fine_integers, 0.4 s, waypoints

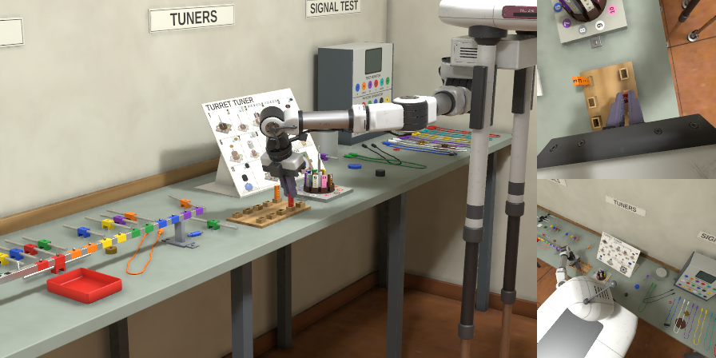R 498 520 61, 1 -38 -93, -100 -2 -1, 8. Base. Camera -793 2336 659, 58 -78 -24, -80 -60 -1
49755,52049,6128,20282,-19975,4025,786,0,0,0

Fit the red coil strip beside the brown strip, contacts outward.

49874,50530,10644,20739,-19549,4107,513,-4,11,-1
